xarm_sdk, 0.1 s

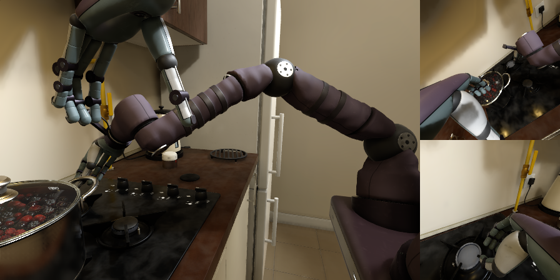R 832 94 82, 43 37 -83, 67 -74 1, 20, tips 15 25 140, 21 59 141, 4 59 140, -12 60 136, -27 63 121. L 507 301 283, 0 0 -100, -100 0 0, 114, tips 15 24 137, 21 -109 141, 4 -109 141, -13 -110 136, -28 -111 118. Camera 336 550 314, 29 -93 -21, -95 -30 0
right.set_servo_cartesian([832.3, 93.5, 82.0, 179.1, -34.2, 42.4])
right.set_gripper_position(147)
right.move_thumb(14.8, 24.6, 139.6)
right.move_index(20.9, 59.3, 140.6)
right.move_middle(4.3, 59.5, 140.0)
right.move_ring(-12.4, 60.0, 136.2)
right.move_little(-27.5, 63.2, 120.8)
left.set_servo_cartesian([506.8, 301.4, 283.2, 179.9, 0.0, -90.0])
left.set_gripper_position(850)
left.move_thumb(15.1, 24.4, 137.4)
left.move_index(21.0, -109.2, 140.6)
left.move_middle(4.0, -109.3, 140.5)
left.move_ring(-12.5, -110.0, 135.9)
left.move_little(-28.1, -111.1, 118.1)

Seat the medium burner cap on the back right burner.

right.set_servo_cartesian([833.2, 94.3, 72.2, 180.0, -36.0, 39.8])
right.move_thumb(14.7, 24.8, 139.7)
right.move_index(20.6, 59.7, 140.6)
right.move_middle(4.3, 59.6, 140.1)
right.move_ring(-12.4, 59.9, 136.2)
right.move_little(-27.5, 63.1, 120.9)
left.set_servo_cartesian([506.9, 301.4, 283.1, 179.9, 0.0, -90.0])
